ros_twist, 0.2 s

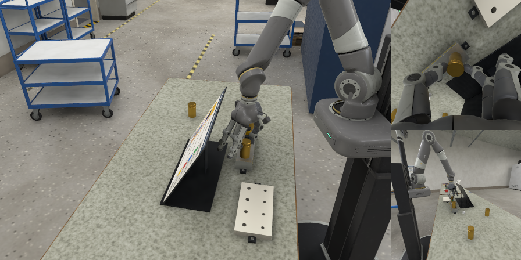R 423 -35 115, 0 0 -100, 85 53 0, 34, tips 0 -31 176, 30 103 174, 0 27 178, -30 101 174. Base. Camera 652 1032 854, -3 -84 -54, -100 5 -2

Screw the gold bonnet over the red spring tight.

twist: {linear: {x: 0.004, y: 0.002, z: -0.004}, angular: {x: 0.00, y: 0.00, z: 0.04}}
gripper: {position: 0.035}
thumb: {thumb_x: 0.000, thumb_y: -0.046, thumb_z: 0.010}
index: {index_x: 0.000, index_y: -0.010, index_z: 0.007}
middle: {middle_x: 0.000, middle_y: 0.061, middle_z: 0.016}
ring: {ring_x: 0.000, ring_y: 0.009, ring_z: -0.002}
cmd_vel: {linear: {x: 0.000, y: 0.000}, angular: {z: 0.00}}
